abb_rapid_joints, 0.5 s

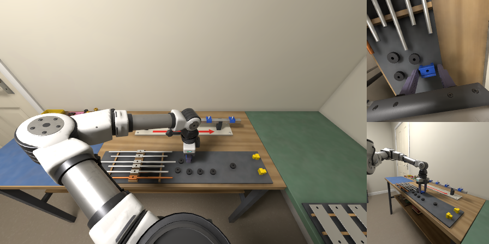R joints -60 106 97 128 81 74 -156, 616 -24 831, 0 -1 -100, 100 -1 0, 48. Torso joints 569. Base. Head 0 42. Camera 254 0 1367, 74 0 -67, 0 -100 0
MoveAbsJ [-59.9,106.4,97.3,128.4,81.2,73.8,-155.9], vmax, fine, tool0;
g_MoveTo 48.0;
Set_torso [568.8];
Set_base [0.0,0.0,0.0];
Set_head [0.1,41.9];

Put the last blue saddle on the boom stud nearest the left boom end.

MoveAbsJ [-59.8,106.3,97.6,128.5,81.5,73.7,-156.0], vmax, fine, tool0;
g_MoveTo 26.0;
